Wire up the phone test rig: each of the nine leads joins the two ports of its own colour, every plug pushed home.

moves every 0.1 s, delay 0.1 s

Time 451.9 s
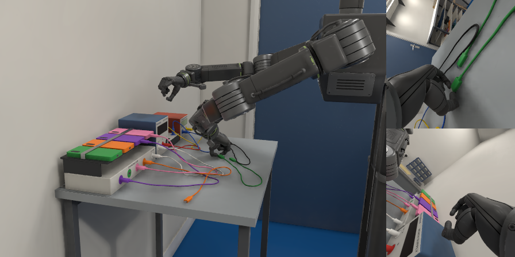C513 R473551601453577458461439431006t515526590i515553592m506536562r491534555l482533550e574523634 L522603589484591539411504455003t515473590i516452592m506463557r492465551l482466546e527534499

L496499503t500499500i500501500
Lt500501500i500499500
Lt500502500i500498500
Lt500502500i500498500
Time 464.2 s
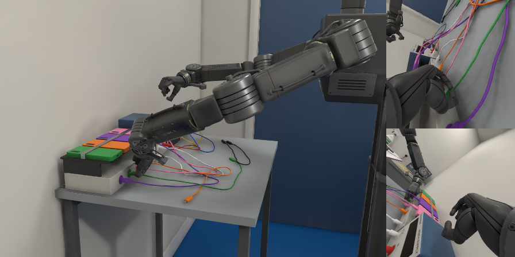C513 R473550601452577458462439431006t515526590i515553592m506536562r491534555l482533550e574523634 L459597521462591514472503404000t515470591i516455591m505463554r492465549l482465544e523527458

L498499501
L500499500
L503499499
L504499498
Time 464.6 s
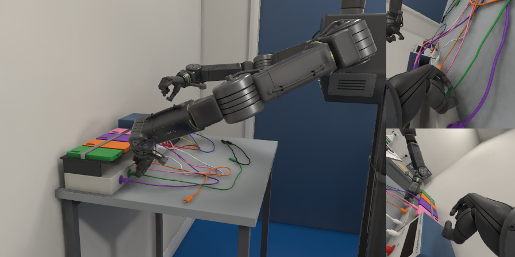C513 R473550601452577458461439431006t515526590i515553592m506536562r491534555l482533550e574523634 L459597521462591514472503404000t515470591i516455591m505463554r492465549l482465544e524527457

L504499498
Li500503499
L503498499t500496498i500502499m500500501
Lm500500502r500500501l501500501
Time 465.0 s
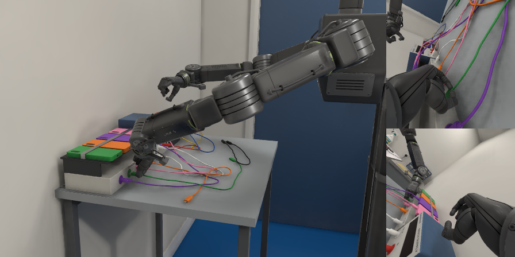C513 R473551601453577458461439431006t515526590i515553592m506536562r491534555l482533550e574523635 L459597521462591514472503404000t515469591i516454592m505463554r492465549l482465544e524526456

hold
Ll501501502
hold
hold
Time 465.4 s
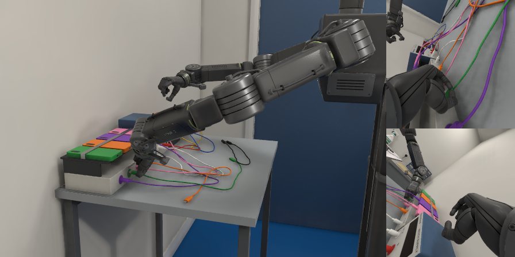C513 R473551601453577458461439431006t515526590i515553592m506536562r491534555l482533550e574523634 L460597521462591514472503404000t514469591i516454592m506463556r492465550l482466546e524526455

L502500500
L502501500
L502502500
L502503500
hold
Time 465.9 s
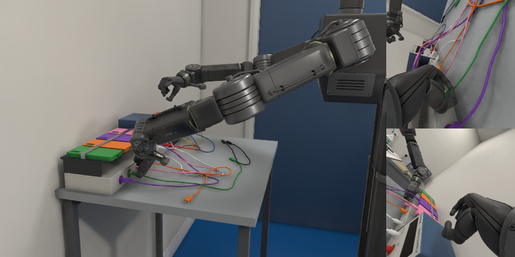C513 R473551601453577458461439431006t515526590i515553592m506536562r491534555l482533550e574523634 L460598521462591514472503404000t514469591i516454592m506463556r492465550l482466546e524527456

L502502500
hold
L501500500
hold
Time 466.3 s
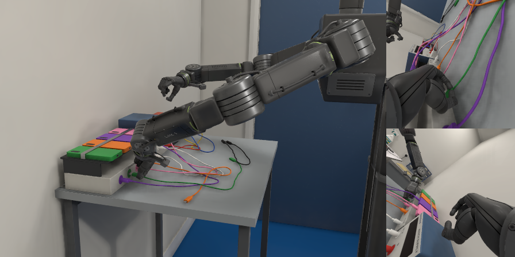C513 R473551601453577458461439431006t515526590i515553592m506536562r491534555l482533550e574523634 L460599521462591514472504404000t514469591i516454592m506463557r492465550l482466546e524527456

Lm500500501r500501501
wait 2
L501499501
hold
L500499501
L499499501
L498498501
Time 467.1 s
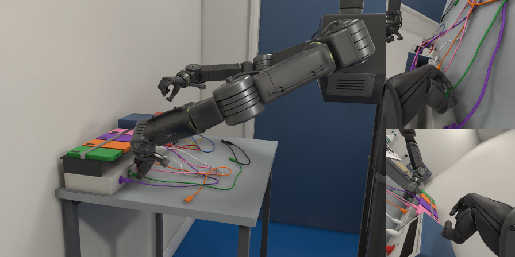C513 R473551601453577458461439431006t515526590i515553592m506536562r491534555l482533550e574523634 L459599521462591514472504404000t514469591i515454592m506463557r492466551l482466546e524528457

L498497501
L497495500
L497495500
L496496500
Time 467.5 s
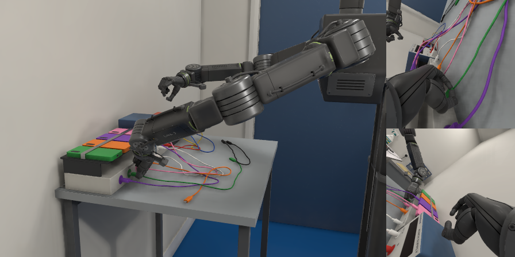C513 R473550601453577458461439431006t515526590i515553592m506536562r491534555l482533550e574523634 L459598521462591514472503404000t515469591i515454592m506463557r492466551l482466546e524527458

L496496500i501504498
Lt500496498m500500499r499499499l500500499
Li501505498l500499499
Lt500495498m500500498r500499498
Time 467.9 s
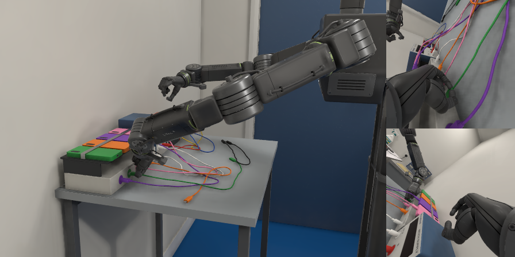C513 R473550601452577458461439431006t515526590i515553592m506536562r491534555l482533550e574523634 L458597521462591514472503404000t516469590i516454592m506463556r491465550l482466545e524527458

L498499501l500499499
Ll500500499
Lm500500499
Lt500494497i501506497r499500499l500500499
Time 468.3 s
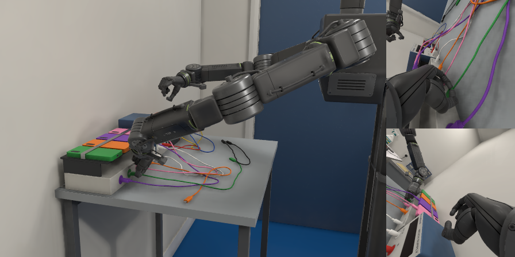C513 R473550601452577458461439431006t515526590i515553592m506536562r491534555l482533550e574523634 L458597521462591514472503404000t516469591i516454592m506463555r492464549l482466544e524527458

L497498501m500499498
L496498501r500499498l500499499
L495499502
L494499501
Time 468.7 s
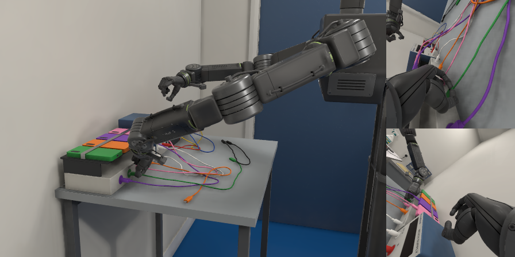C513 R473550601452577458461439431006t515526590i515553592m506536562r491534555l482533550e574523634 L458597522462591514472503404000t517469590i517454592m506462553r492464547l482465543e523527459

L494500501
L493500500
L492500499
L492499499
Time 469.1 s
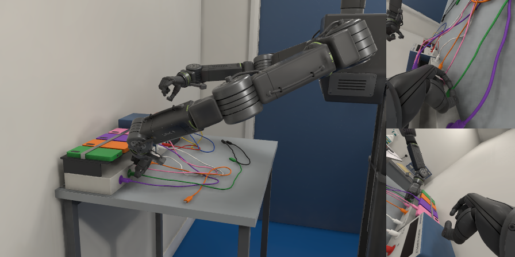C513 R473550601452577458462439431006t515526590i515553592m506536562r491534555l482533550e574523634 L457598521462591515472504404000t517469590i517454591m506462553r492464547l482465543e523528460

L493498499
L494498500
hold
L497499500
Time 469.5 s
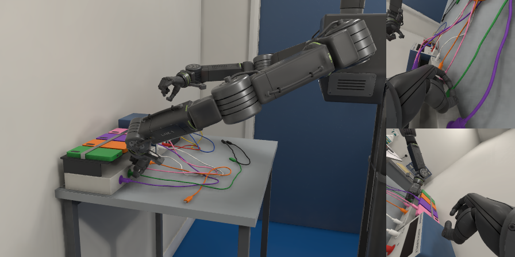C513 R473550601452577458461439431006t515526590i515553592m506536562r491534555l482533550e574523634 L456597522462591515472504404000t517469590i517454591m506462553r492464547l482465543e523528461

hold
hold
hold
L498499499
L500499499t498496498i499504498m500501502r500501501l500501501
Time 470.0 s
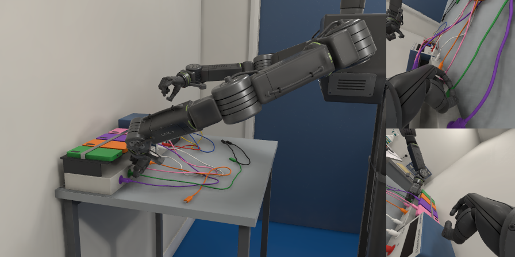C513 R473550601452577458461439431006t515526590i515553592m506536562r491534555l482533550e574523634 L456597522462591514472504404000t517469590i517454591m506462553r492464547l482465543e523528461

L502499499t498501499i499498499m500501506r500501502l500501502
L503499499t498505500i498494500m500500506r500502507l500501504
L503498499t499506500i499493500m500500505r500501505l501502506
L505495499t499506501i498493501m500500504e499494496
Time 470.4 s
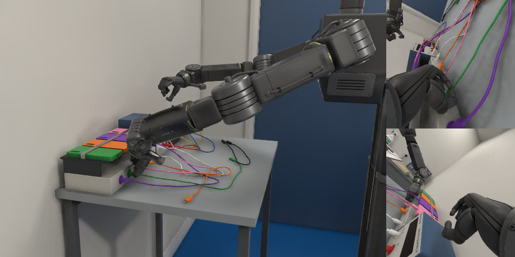C513 R473551601453577458461439431006t515526590i515553592m506536562r491534555l482533550e574523634 L457598522462591514472503404004t515472590i515449591m506463559r492466552l482466547e523528459

L510488497i499496501m500501503r500500502l500500501
L516480493500498500500t500500501i500499500l500500501
L523475488500492499500t500499500i500501500r500500502
L527472483500485497500
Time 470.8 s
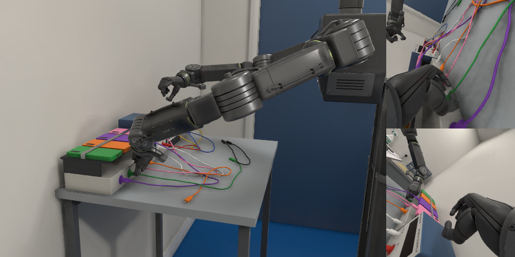C513 R473551601453577458461439431006t515526590i515553592m506536562r491534555l482533550e574523634 L461592520461591513475503403007t514474591i515446592m506464562r492466554l482467550e524522451

L531472478500477495500r500501501
L533474474500471494500i500501500e508448463
L535479473501469494500e510452468
L535484474502470493500e517471468
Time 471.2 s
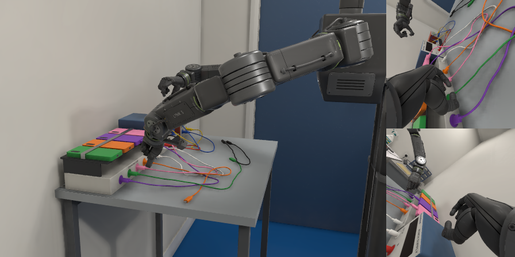C513 R473550601453577458461439431006t515526590i515553592m506536562r491534555l482533550e574523634 L471584511464593500505502400006t514474590i515447592m506464562r492467555l482467550e527507437

L536489474503470493500
L537493471503467494500
L536499468503465495500
L535505467503463495500
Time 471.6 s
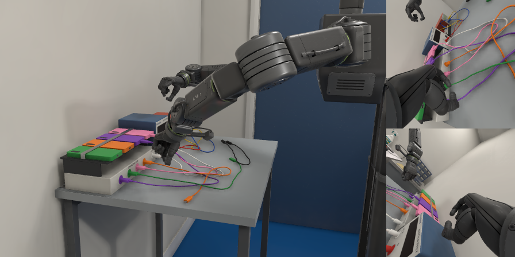C513 R473551601453577458461439431006t515526590i515553592m506536562r491534555l482533550e574523634 L482582502472596493536503407006t514474590i515447592m506464562r492467555l482467550e537507425

L533512468504463495500
L532520469504463496500
L529524473504466496500
L525525476504470497500
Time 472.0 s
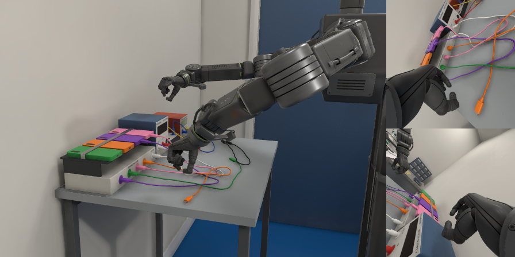C513 R473550601453577458461439431006t515526590i515553592m506536562r491534555l482533550e574523634 L493587491482597486571504430006t514474590i515447592m506464562r492467555l482467550e546512418

L520521482503476498500
L515516487502483498500
L509509492501489499500
hold
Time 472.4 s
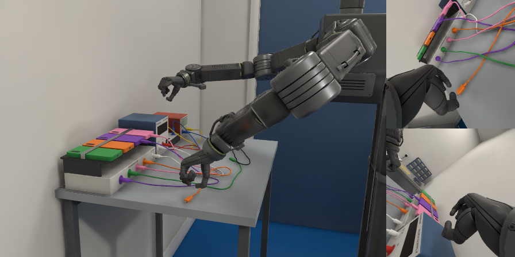C513 R473550601453577458461439431006t515526590i515553592m506536562r491534555l482533550e574523634 L500594485488598486587504451006t514474590i515447592m506464562r492467555l482467550e548515417

hold
L502500500
hold
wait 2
L499503504
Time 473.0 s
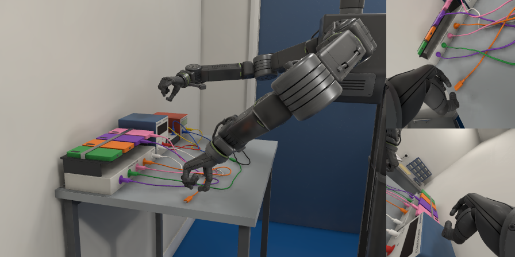C513 R473550601453577458461439431006t515526590i515553592m506536562r491534555l482533550e574523634 L500594485489598486589504454006t514474590i515447592m506464562r492467555l482467550e549515417

L498506509
L496512516500501500500e485510514
L494515520
L494517519
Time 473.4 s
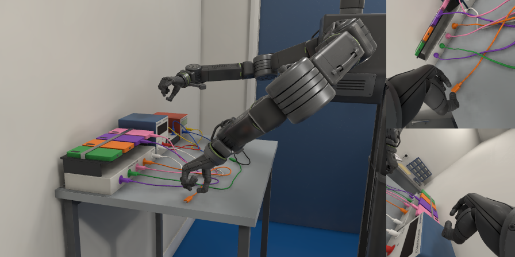C513 R473550601453577458461439431006t515526590i515553592m506536562r491534555l482533550e574523634 L499598489489598486589503454006t514474590i515447592m506464562r492467555l482467550e545518421

L496517513500501500500
L499514507
L501510503
hold
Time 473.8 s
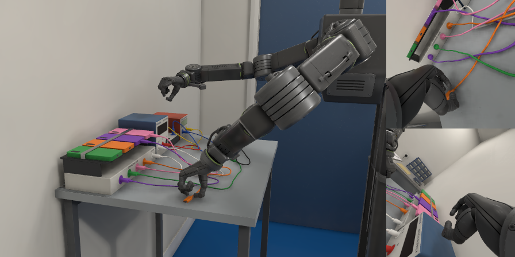C513 R473550601453577458461439431006t515526590i515553592m506536562r491534555l482533550e574523634 L498603492489598486588503453006t514474590i515447592m506464562r492467555l482467550e542522425

L501502500
hold
Lt500499500i500502500
Lt500497500i500504500
hold
Lt500497501i500504501
